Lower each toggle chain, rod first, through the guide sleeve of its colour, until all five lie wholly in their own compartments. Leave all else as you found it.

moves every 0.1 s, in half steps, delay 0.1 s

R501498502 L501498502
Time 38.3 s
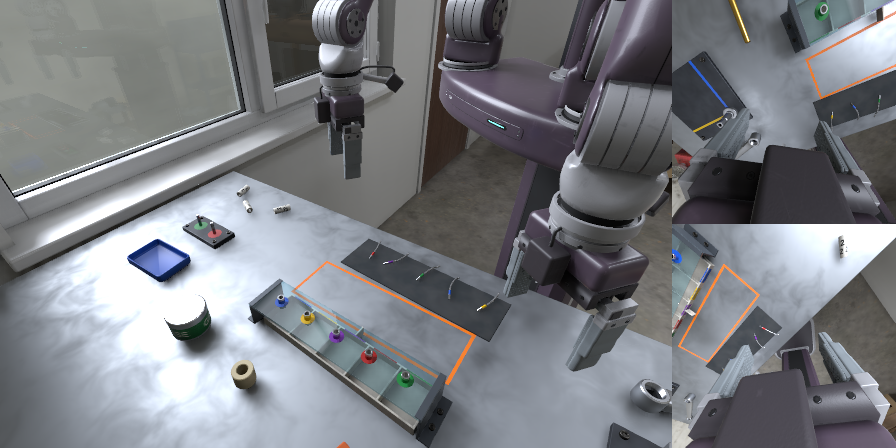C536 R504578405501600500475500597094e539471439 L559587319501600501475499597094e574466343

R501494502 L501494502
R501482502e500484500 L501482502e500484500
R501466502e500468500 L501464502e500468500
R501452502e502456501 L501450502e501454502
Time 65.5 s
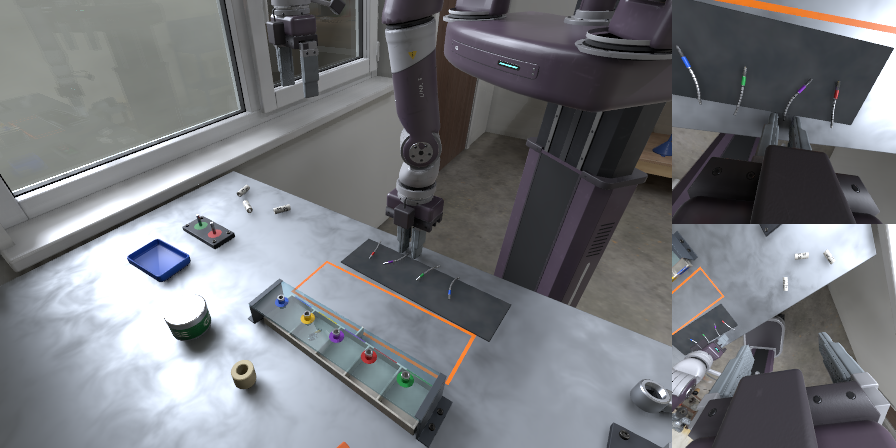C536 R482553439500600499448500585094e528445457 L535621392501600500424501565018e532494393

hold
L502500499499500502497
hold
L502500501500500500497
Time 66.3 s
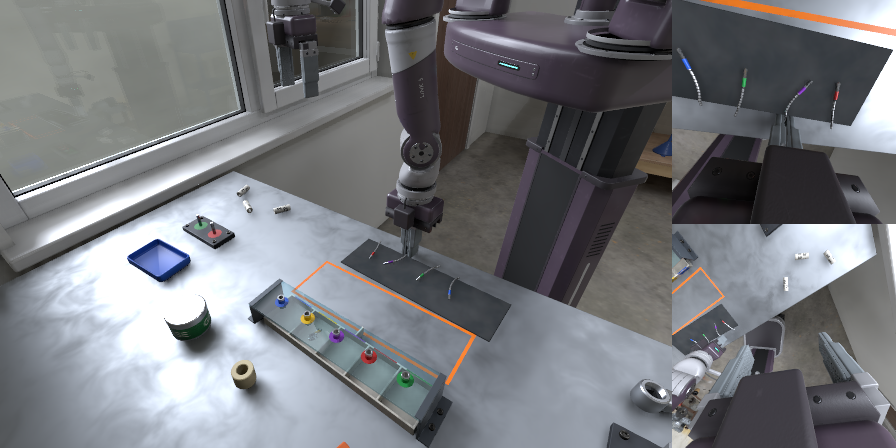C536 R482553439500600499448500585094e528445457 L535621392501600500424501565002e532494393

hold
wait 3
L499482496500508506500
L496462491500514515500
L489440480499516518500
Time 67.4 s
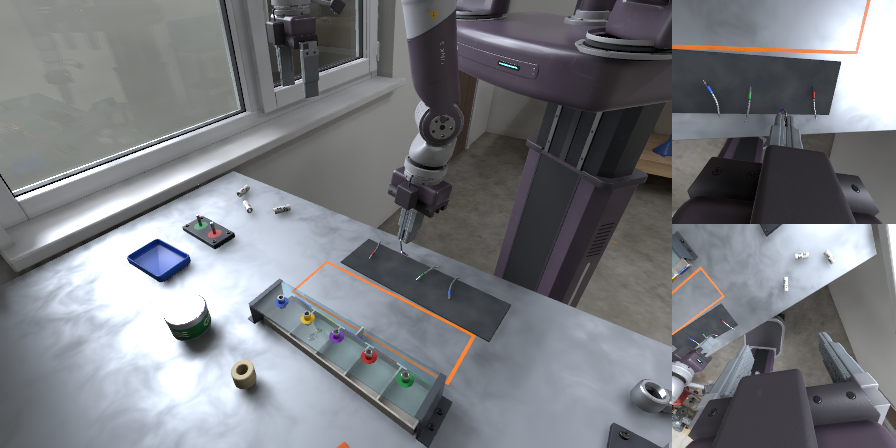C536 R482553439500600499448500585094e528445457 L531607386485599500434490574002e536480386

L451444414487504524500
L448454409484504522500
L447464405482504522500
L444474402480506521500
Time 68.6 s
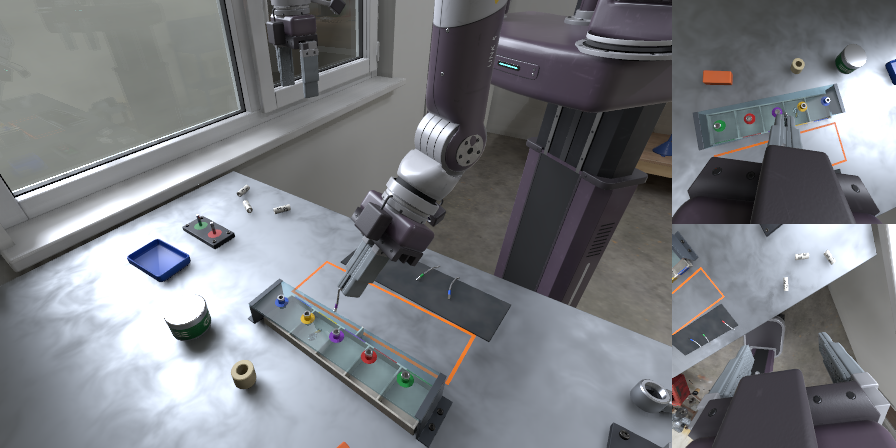C536 R482553439500600499448500585094e528445457 L503592337446580474453497588002e542477356

hold
hold
hold
hold
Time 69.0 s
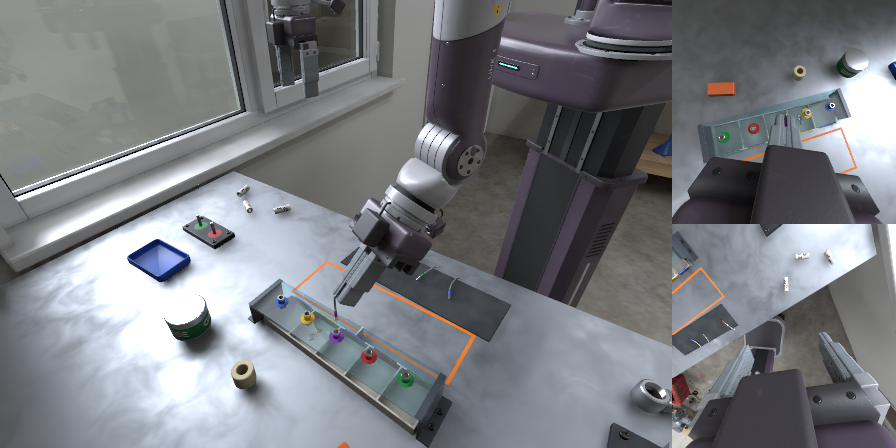C536 R482553439500600500448500585094e528445457 L501592335444578472456500590002e542479356

hold
hold
hold
hold
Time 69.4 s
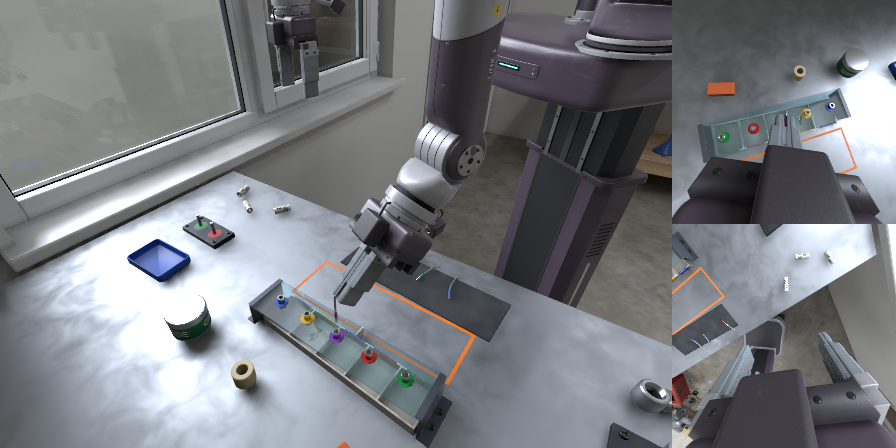C536 R482553439500600500448500585094e528445457 L501592335444578472455500590002e542479356

hold
hold
hold
hold
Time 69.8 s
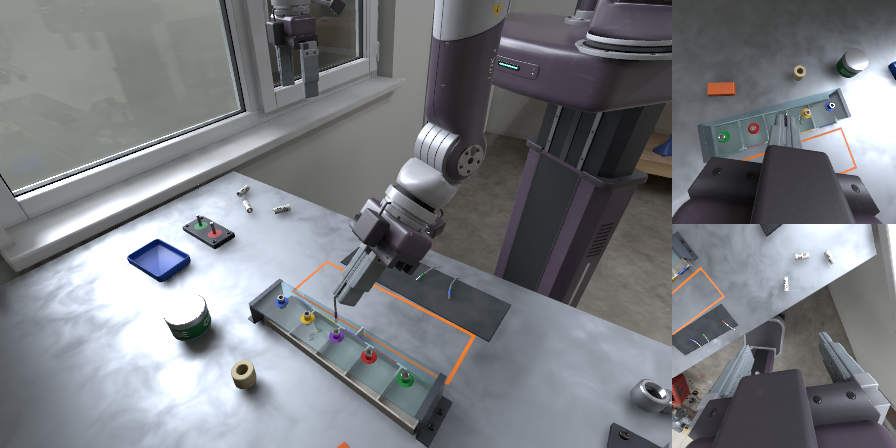C536 R482553439500600500448500585094e528445457 L501592335444578472455500590002e542479356

hold
hold
hold
hold
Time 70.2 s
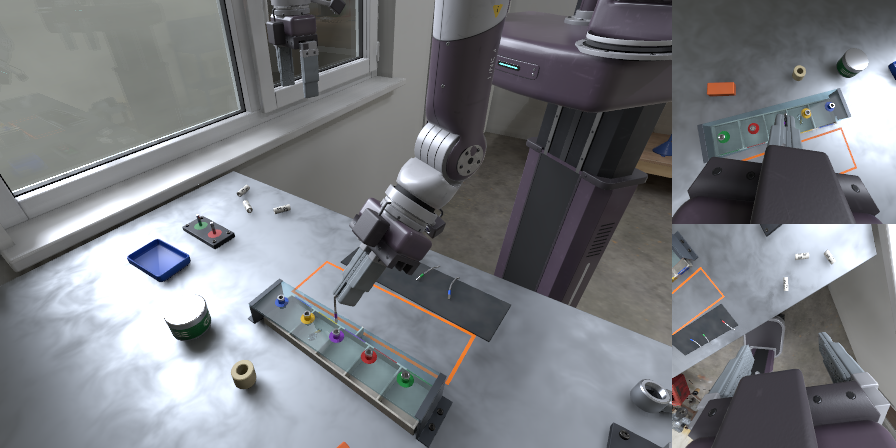C536 R482553439500600500448500585094e528445457 L501592335444578472455500590002e542479356

hold
hold
hold
hold
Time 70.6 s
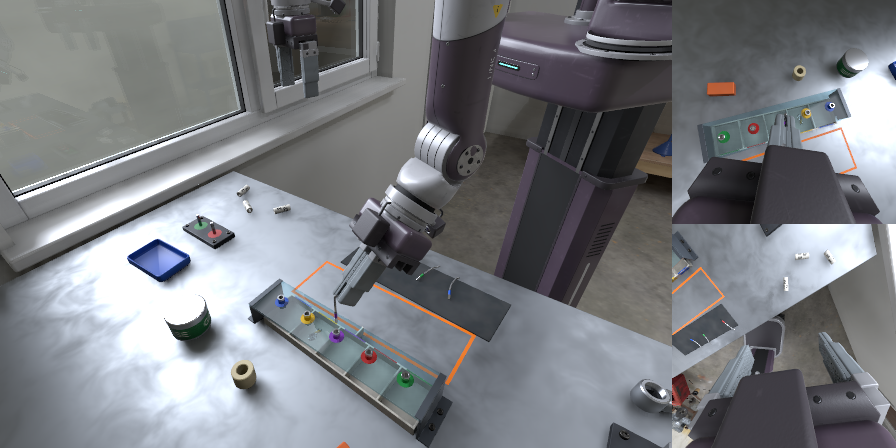C536 R482553439500600500448500585094e528445457 L501592335444578472455500590002e542479356

hold
hold
hold
hold
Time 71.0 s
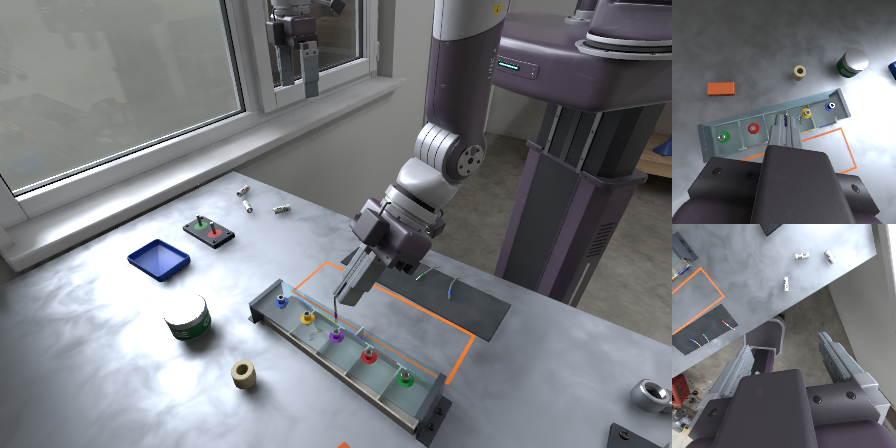C536 R482553439500600500448500585094e528445457 L501592335444578472455500590002e542479356

hold
hold
hold
hold
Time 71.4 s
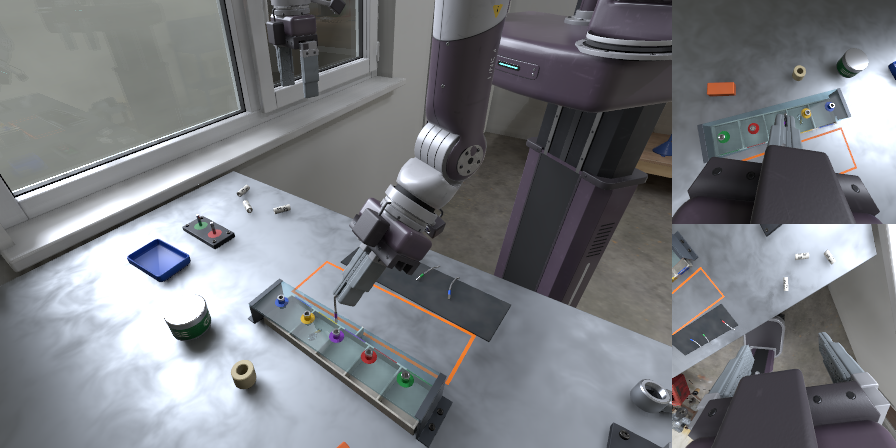C536 R482553439500600500448500585094e528445457 L501592335444578472455500590002e542479356

hold
hold
hold
hold
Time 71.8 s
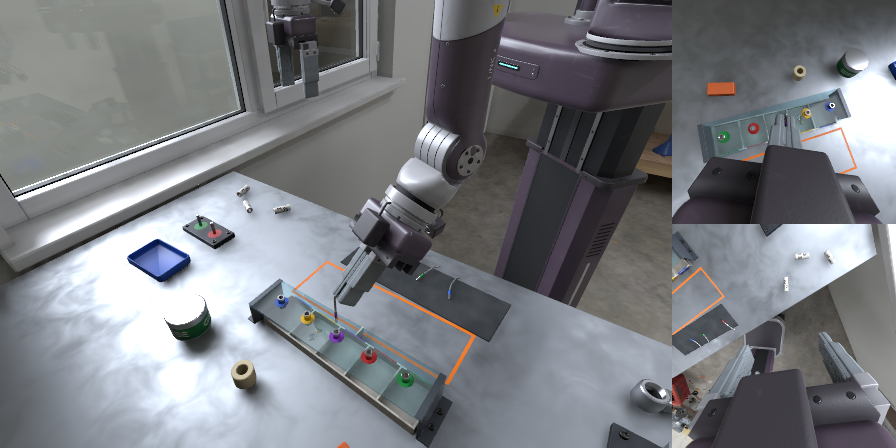C536 R482553439500600500448500585094e528445457 L501592335444578472455500590002e542479356

hold
hold
hold
L502506501
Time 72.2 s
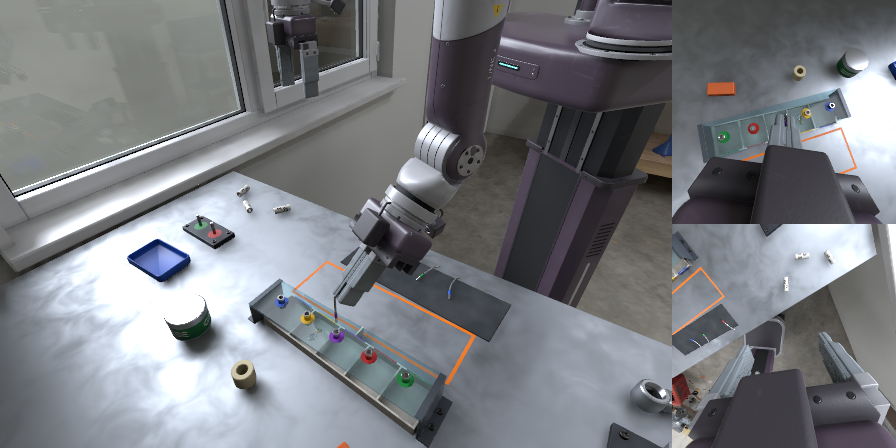C536 R482553439500600500448500585094e528445457 L501592335444578472455500590002e542479356

L502512501
L499516502
L499516502
L502516501
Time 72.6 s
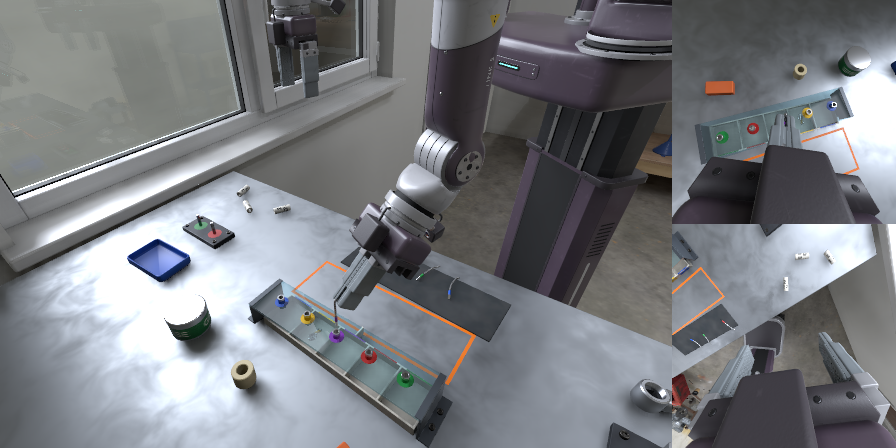C536 R482553439500600500448500585094e528445457 L501595335444578472455500590002e542481355

L502518501
L502526501
L501536502
L502538501
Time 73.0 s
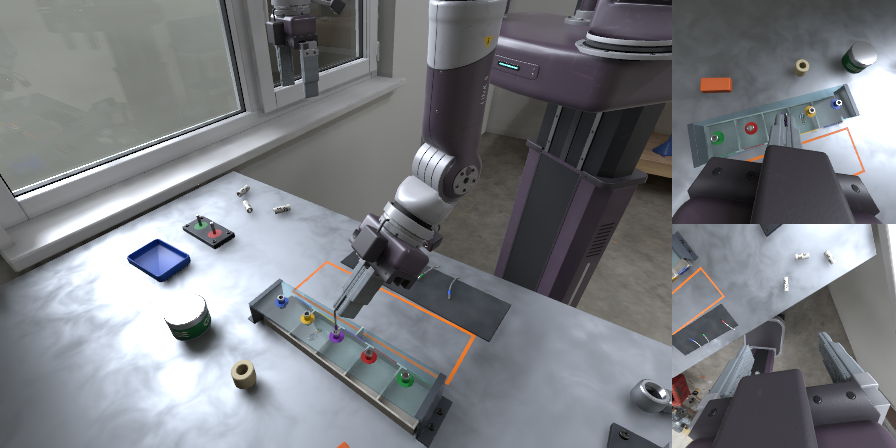C536 R482553439500600499448500585094e528445457 L501600335444578472455500590002e541486355

L502534501
L502518501
hold
L503498503
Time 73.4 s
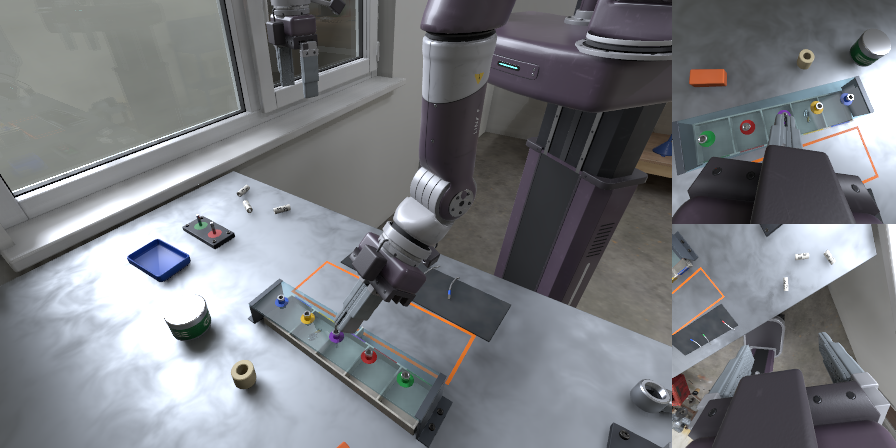C536 R482553439500600500448500585094e528445457 L501607335444578472455500590002e539493354

hold
hold
hold
hold
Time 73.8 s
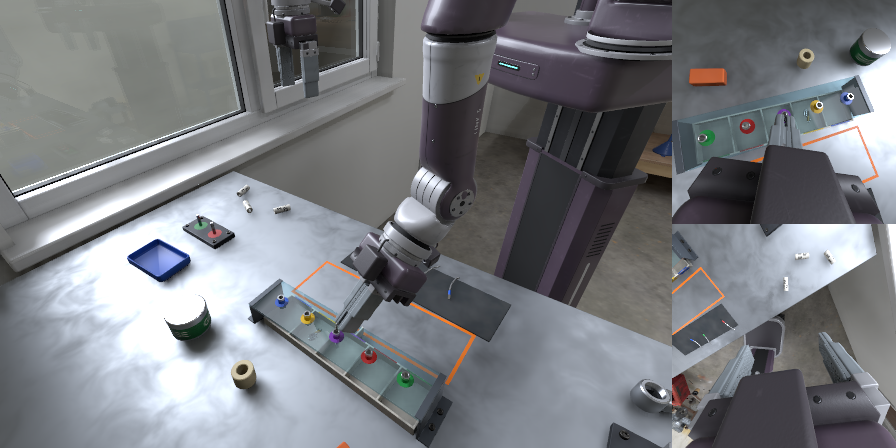C536 R482553439500600500448500585094e528445457 L501607335444578472455500590002e539493354

hold
hold
hold
hold
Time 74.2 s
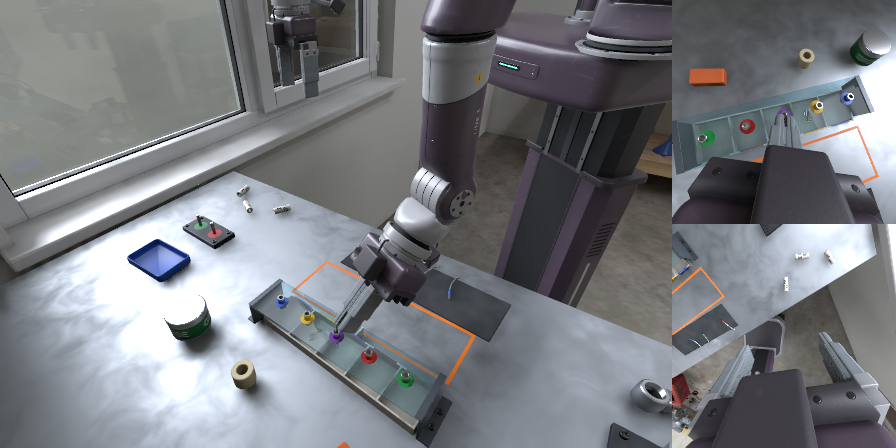C536 R482553439500600500448500585094e528445457 L501607335444578472455500590002e539493354

hold
hold
hold
hold
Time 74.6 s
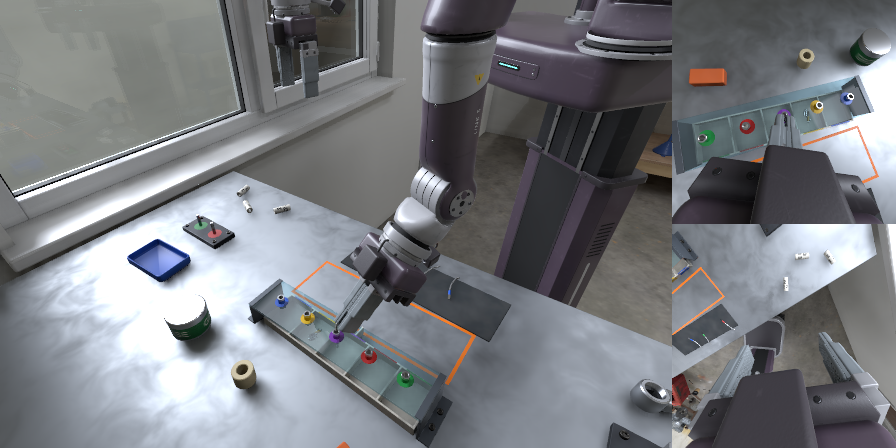C536 R482553439500600500448500585094e528445457 L501607335444578472455500590002e539493354

hold
hold
hold
hold
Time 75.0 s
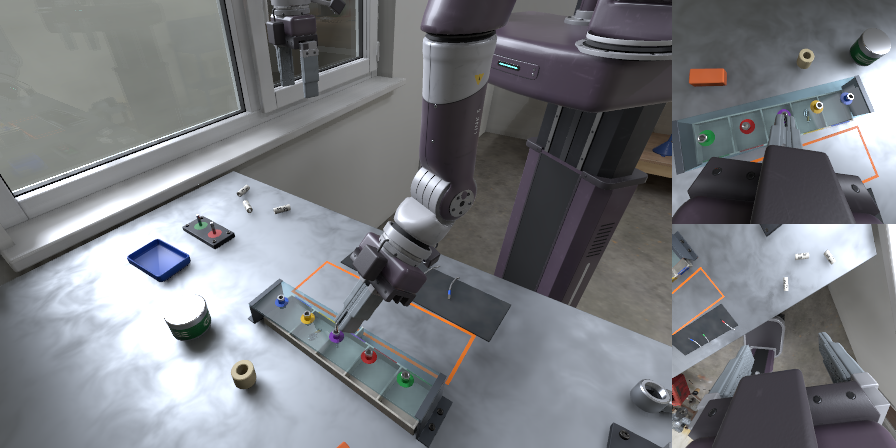C536 R482553439500600500448500585094e528445457 L501607335444578472455500590002e539493354

hold
hold
hold
hold
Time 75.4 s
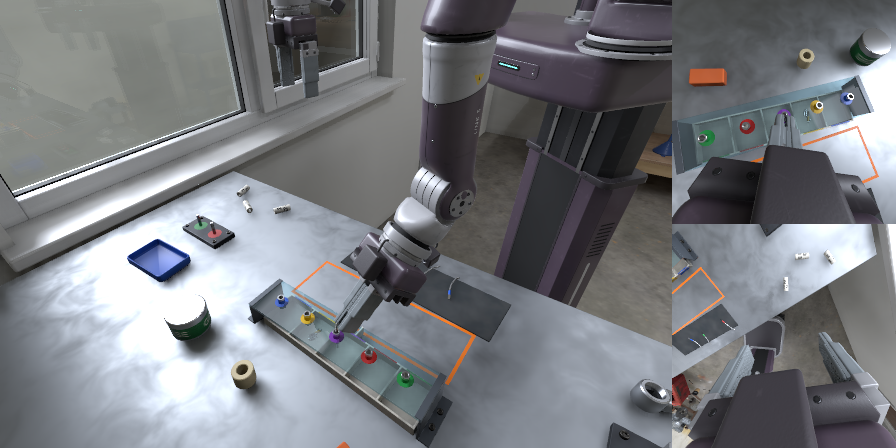C536 R482553439500600500448500585094e528445457 L501607335444578472455500590002e539493354

hold
hold
hold
hold
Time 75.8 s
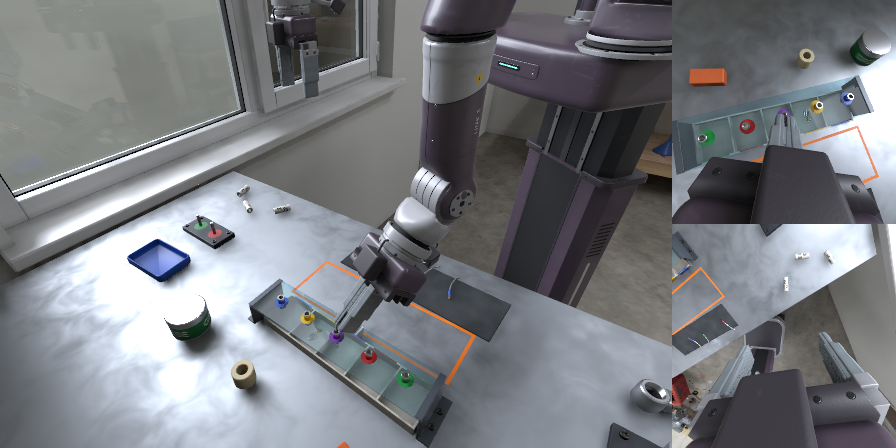C536 R482553439500600500448500585094e528445457 L501607335444578472455500590002e539493354

hold
hold
hold
hold
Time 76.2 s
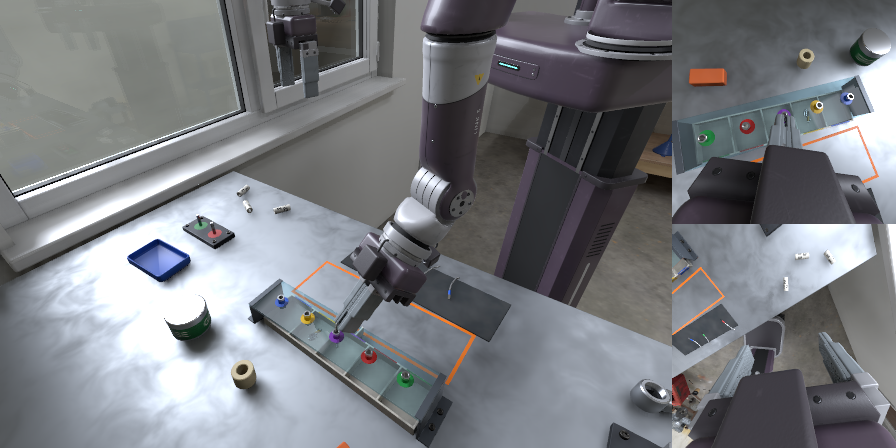C536 R482553439500600500448500585094e528445457 L501607335444578472455500590002e539493354

hold
hold
hold
hold
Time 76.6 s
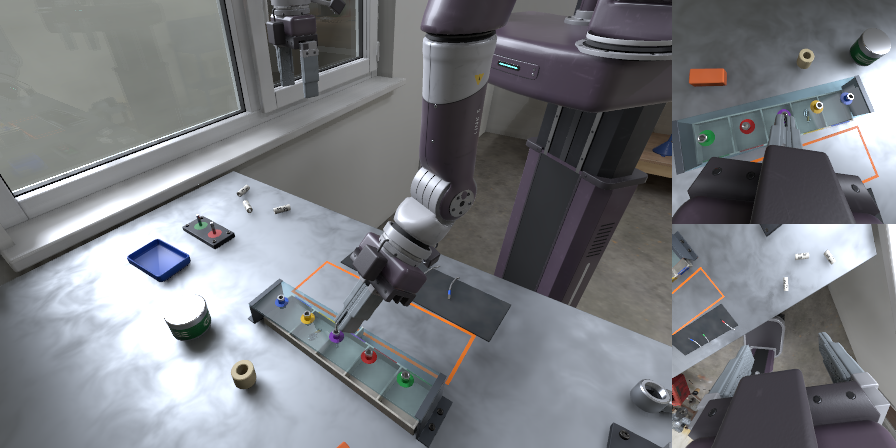C536 R482553439500600500448500585094e528445457 L501607335444578472455500590002e539493354

hold
hold
hold
hold
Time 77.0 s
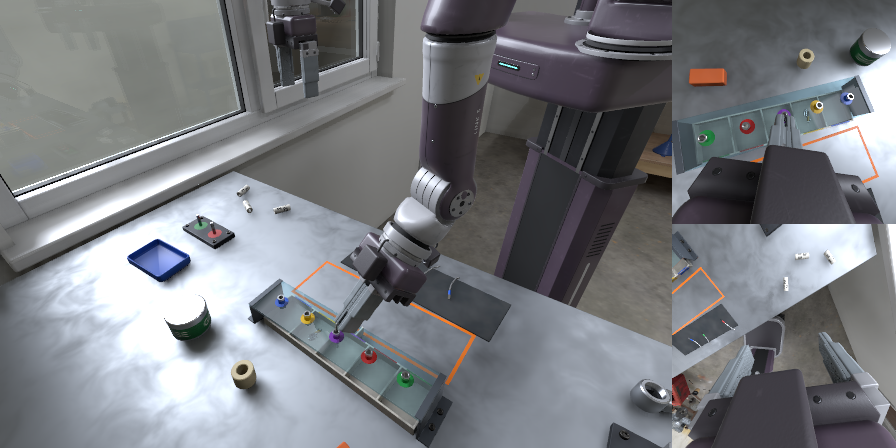C536 R482553439500600500448500585094e528445457 L501607335444578472455500590002e539493354

hold
hold
hold
hold
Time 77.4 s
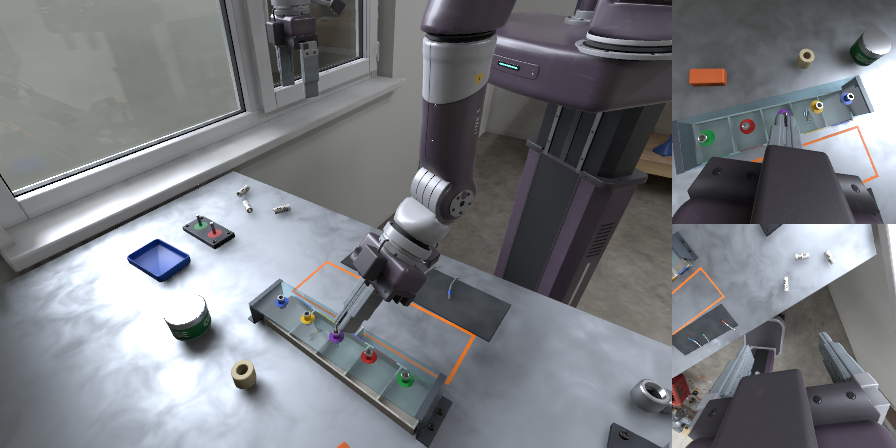C536 R482553439500600500448500585094e528445457 L501607335444578472455500590002e539493354

hold
hold
hold
hold
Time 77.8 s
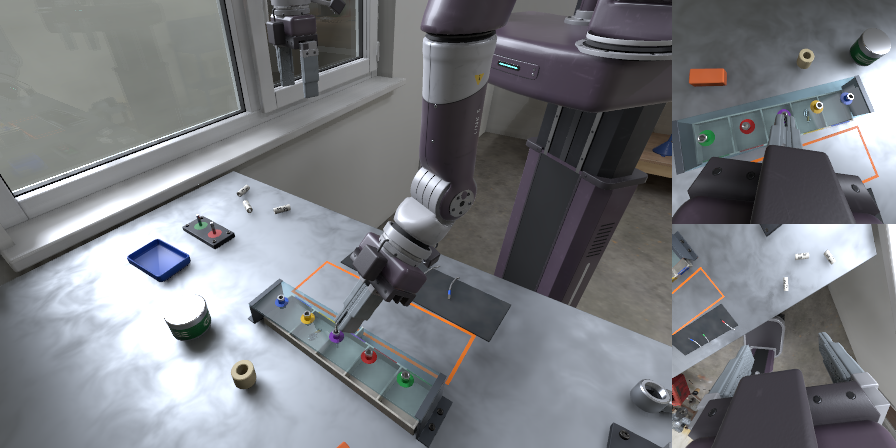C536 R482553439500600500448500585094e528445457 L501607335444578472455500590002e539493354

hold
hold
hold
hold
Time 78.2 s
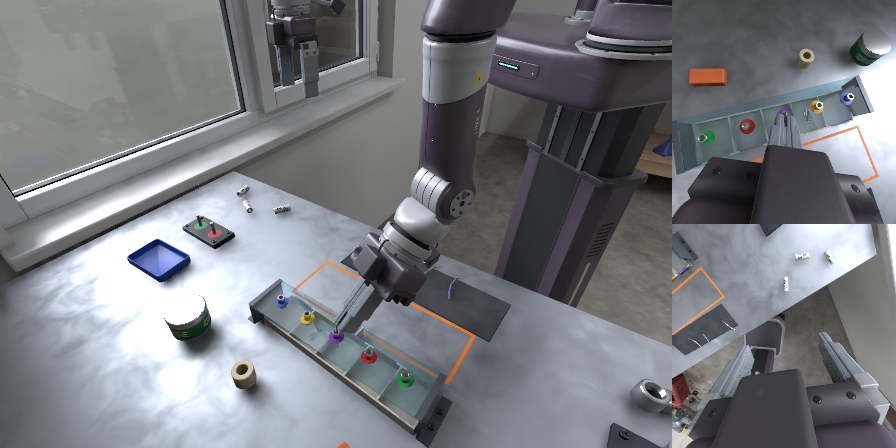C536 R482553439500600500448500585094e528445457 L501607335444578472455500590002e539493354

hold
L502498501500500500516
hold
hold
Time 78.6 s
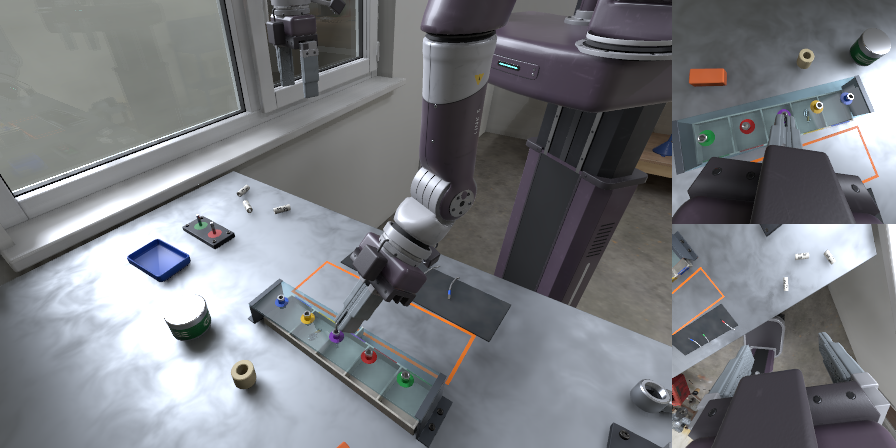C536 R482553439500600500448500585094e528445457 L501607335444578472455500590005e539493354

hold
L503494503502500501528
L509482511507494496500
L521470522515488492500
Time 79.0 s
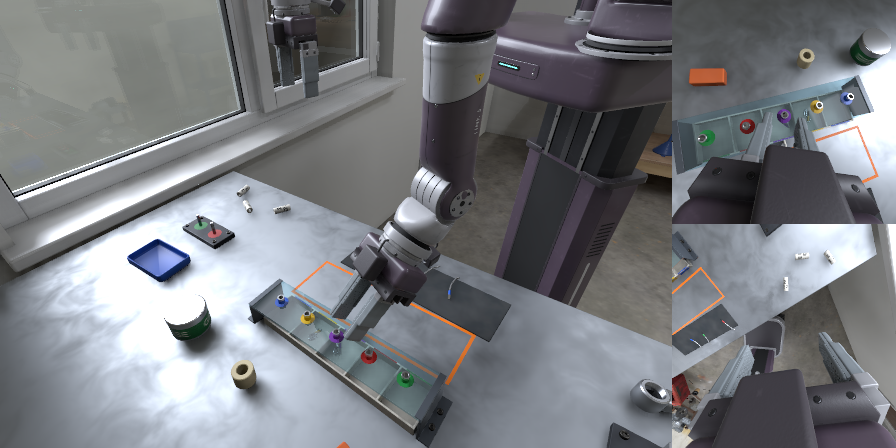C536 R482553439500600500448500585094e528445457 L501606335444578472455500590046e540492354

L538468542522484487500
L557476559525484484500
L568488570526484482500
L573496574524486482500
